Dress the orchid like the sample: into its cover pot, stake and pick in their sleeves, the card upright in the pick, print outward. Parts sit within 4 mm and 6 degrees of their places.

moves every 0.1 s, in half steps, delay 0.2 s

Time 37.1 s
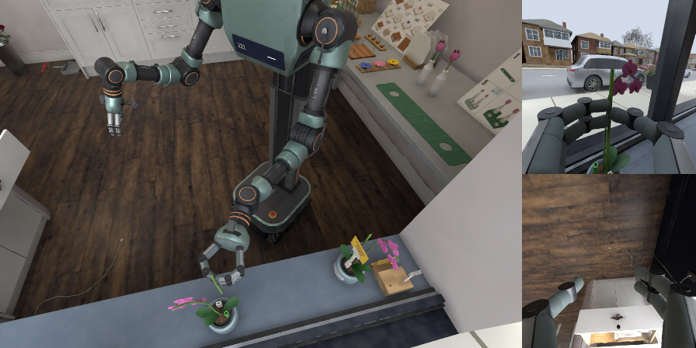C551 R353664446470595494518499402071t500455646i512544646m488544647e417639506 L472652288472499404404500528000t500509630i512493631m488493631e538646407

L504504492
hold
L502496502
hold
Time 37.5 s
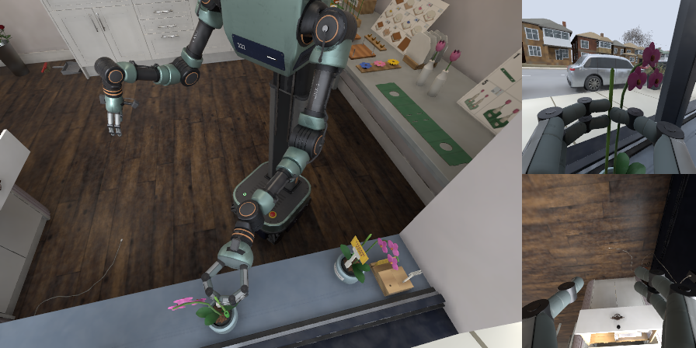C551 R353664446471595494518499402071t500455646i512544646m488544647e417639506 L474656281472499404404500528000t500509630i512493631m488493631e537643401

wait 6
L502496500
hold
hold
hold
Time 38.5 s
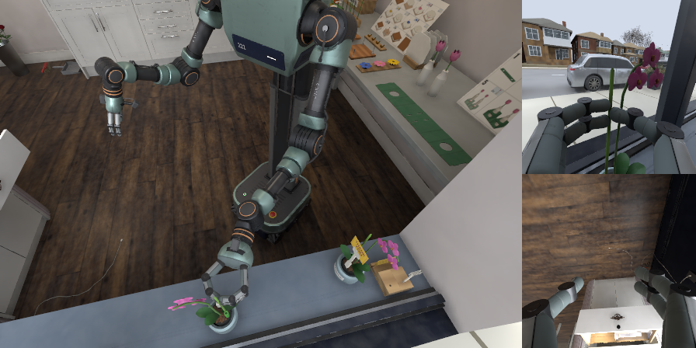C551 R353664446471595494518499402071t500455646i512544646m488544647e417639506 L474656281472499404404500528000t500509630i512493631m488493631e537643401

hold
L502498502
L504500500
L504502500498498502500
L504506500
L502508502
L502506502
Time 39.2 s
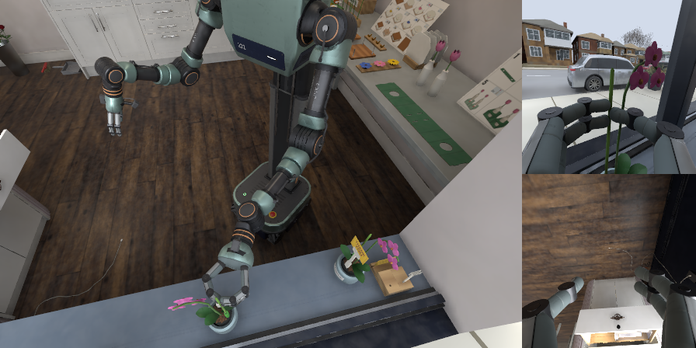C551 R353664446470595494518499402071t500455646i512544646m488544647e417639506 L474656280473498404404499527000t500509630i512493631m488493631e537643400

L502502502
L502502500
hold
L502500500
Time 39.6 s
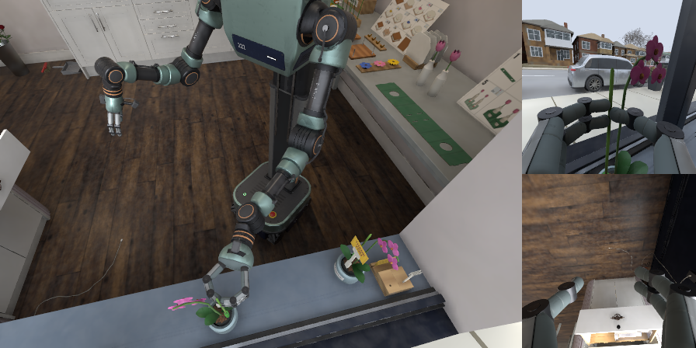C551 R353664446471595494518499402071t500455646i512544646m488544647e417639506 L475658280473498404404499527000t500509630i512493631m488493631e536643400

L502502502
L502504502
L502506502
L502508502
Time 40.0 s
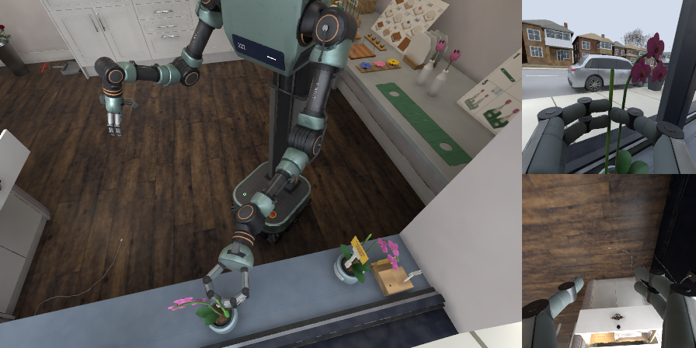C551 R353664446471595494518499402071t500455646i512544646m488544647e417639506 L474659280473498404404499527000t500509630i512493631m488493631e536643400

L502508502502500500500
L502510502
L502510500
L502510500
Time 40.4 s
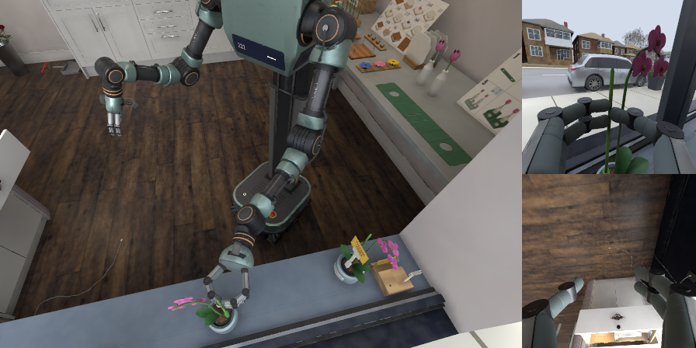C551 R353664446471595494518499402071t500455646i512544646m488544647e417639506 L475661280473499404404499527000t500509630i512493631m488493631e535642400

L502506500
L502508502
L502508502
L502508502502500500500
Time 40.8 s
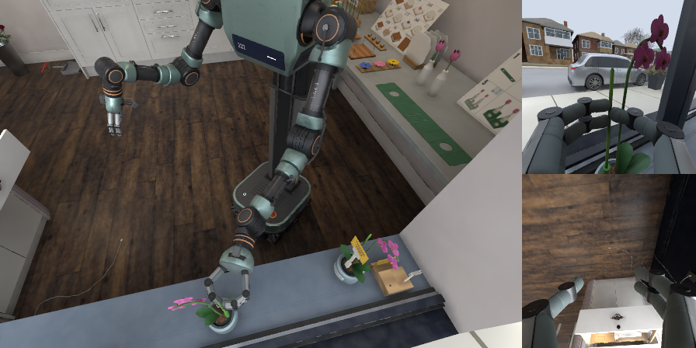C551 R353664446471595494518499402071t500455646i512544646m488544647e417639506 L475664280473499404404499527000t500509630i512493631m488493631e535642399

L502506500
hold
hold
L502498502
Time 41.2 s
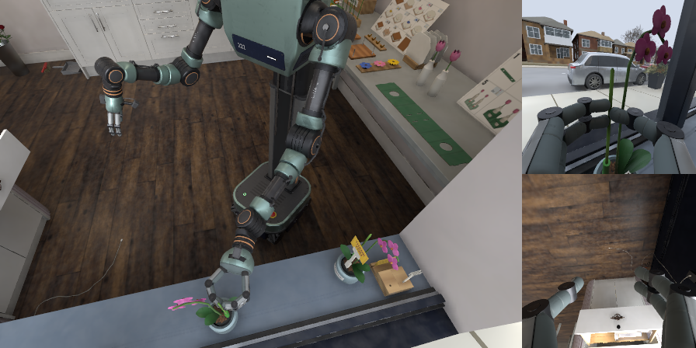C551 R353664446470595494518499402071t500455646i512544646m488544647e417639506 L475666280473500404404499527000t500509630i512493631m488493631e534642399

hold
Lt500498498i500501500m500502499
Lt500499500i500501500m500501500
Lt500501500i500499500m500499500
Lt500503500i500497500m500497500
Lt500505500i500495500m500495500
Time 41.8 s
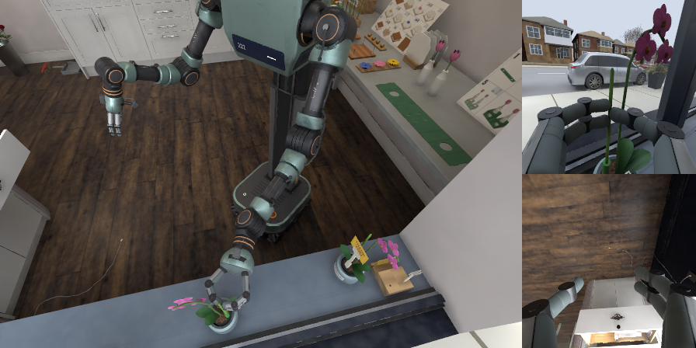C551 R353664446471595494518499402071t500455646i512544646m488544647e417639506 L475666280473500404404499527000t500510630i512493631m488493631e534641399

Lt500505500i500493500m500493500
hold
hold
Li500499500
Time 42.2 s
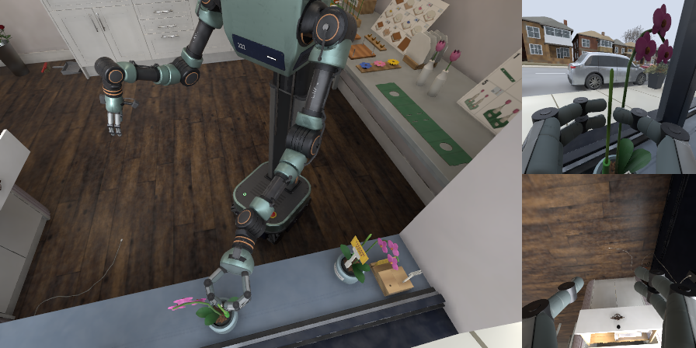C551 R353664446471595494518499402071t500455646i512544646m488544647e417639506 L475666280473500404404499527010t500514630i512488631m488488631e534641399

hold
L503498510
L510498535
L521496563t500503500i500497500m500497500
L531492594500498500500
